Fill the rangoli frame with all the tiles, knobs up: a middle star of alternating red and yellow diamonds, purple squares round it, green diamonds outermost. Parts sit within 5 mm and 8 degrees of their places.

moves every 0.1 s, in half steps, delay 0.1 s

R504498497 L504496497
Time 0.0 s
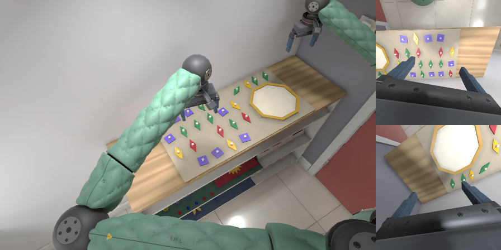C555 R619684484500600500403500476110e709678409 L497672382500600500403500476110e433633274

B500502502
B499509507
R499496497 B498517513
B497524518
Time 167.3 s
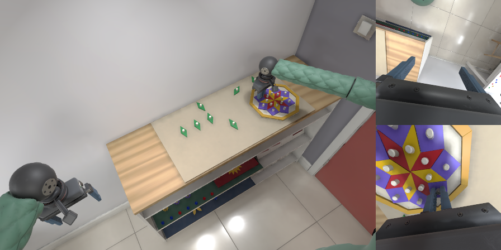C555 R579743462499600500417500444011e677674382 L405672300500600500416500445110e381632176

R501500498
hold
R501498498500500500500
hold
hold
hold
R501496498
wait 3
R501496498500500500512
hold
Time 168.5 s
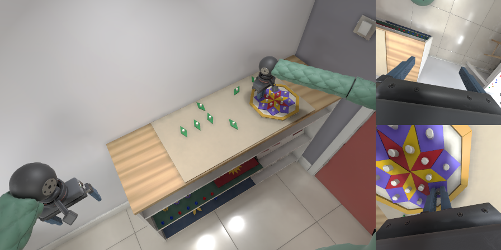C555 R579743462499600500417499444011e677674382 L405672300500600500416500445110e381632176

hold
hold
hold
R501490498
R501476498
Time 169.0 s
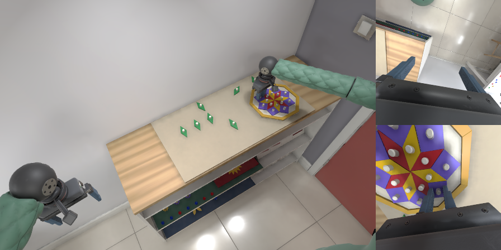C555 R579743462499600500417499444023e677674382 L405672300500600500416500445110e381632176

R504466502
R506464510
R514470534
R524478564500502500500
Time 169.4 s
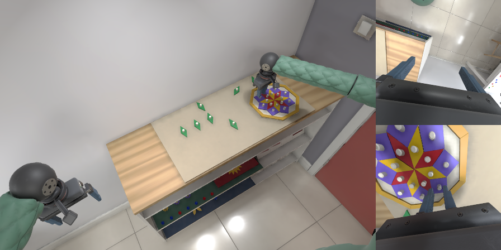C555 R579737463499600500417499444023e678672383 L405672299500600500416500445110e381632176

R533488586
R538496602
R542506608
R541512606503502499500
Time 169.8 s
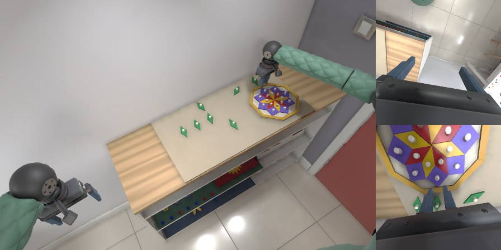C555 R586735482499600499417499445023e670672387 L405672300500600500417500445110e381632176

R537516592
R531518576e417498532
R521516551e431496526
R510510525
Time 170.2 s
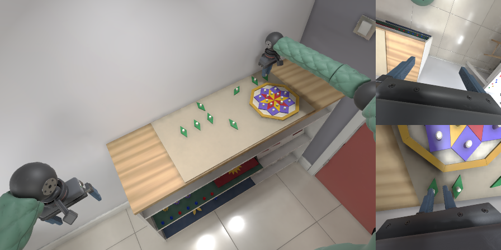C555 R594740505499600499416499445023e654671393 L405672300500600500416500445110e381632176

R505506507
hold
hold
R499496497500502500500
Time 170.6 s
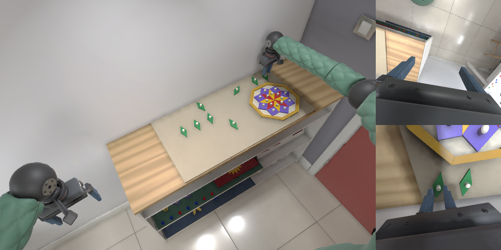C555 R595741507500600500416500445023e653671394 L405672299500600500416500445110e381632176

hold
R499498497500500500500
R501502498
R502510496
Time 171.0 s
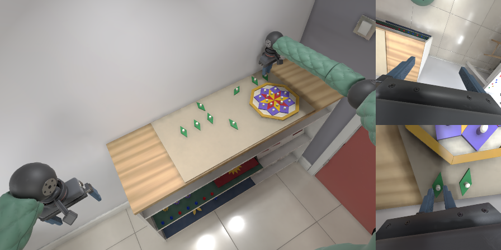C555 R595742507500600500416500446023e652672394 L405672300500600500417500445110e381632176

R502516496
R501514498
R501508498
R502502496
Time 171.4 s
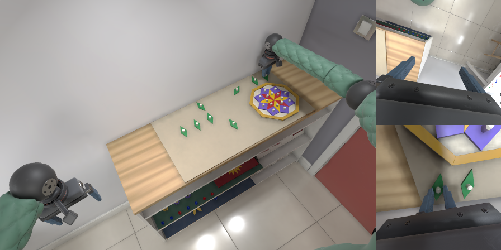C555 R595745507500600500416500446023e651673394 L405672300500600500417500445110e381632176

R502500496
hold
hold
R500496496501500498477
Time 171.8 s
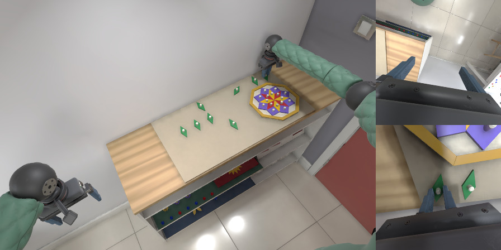C555 R595746507500600500416500446023e651673393 L405672300500600500416500445110e381632176

hold
R501496498500500500500
hold
hold
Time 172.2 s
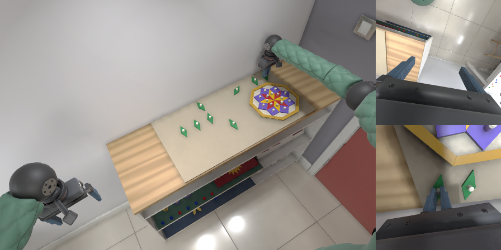C555 R595746507500600500416500446011e651673393 L405672300500600500416500445110e381632176

R500484496
R500464496
R504452493
R506454487
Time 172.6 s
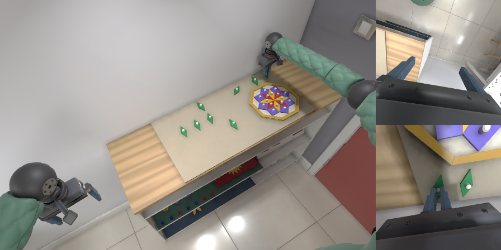C555 R595741507500600500416500446011e652672393 L405672300500600500416500445110e381632176

R518462469
R530472444500502500500
R542484425499504502500
R550492413499504502500e586490463
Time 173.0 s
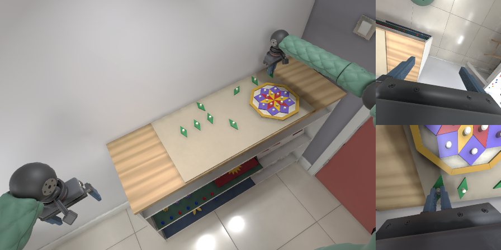C555 R601734496501600501415501447011e670670388 L405672300500600500416500445110e381632176

R553496408499504502500e588484459
R551498407499504502500e581482458
R551502407497504501500e578476456
R551506407497504501500
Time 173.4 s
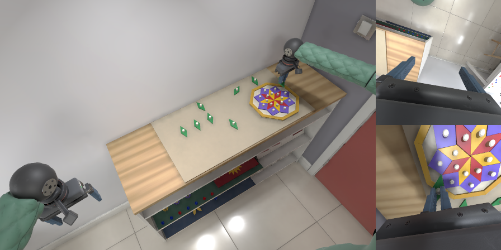C555 R613735476500600501414500450011e692663377 L405672299500600500417500445110e381632176

R547508416497504501500
R539508428
R525508450500502500500
R513506475500502500500
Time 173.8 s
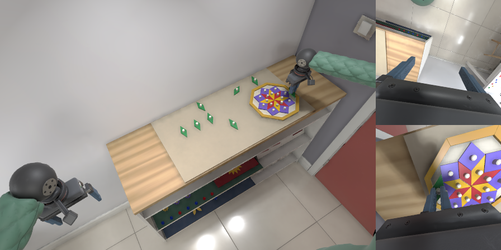C555 R621737462500600500413500451011e703657370 L405672299500600500417500445110e381632176

R504502491
hold
hold
hold
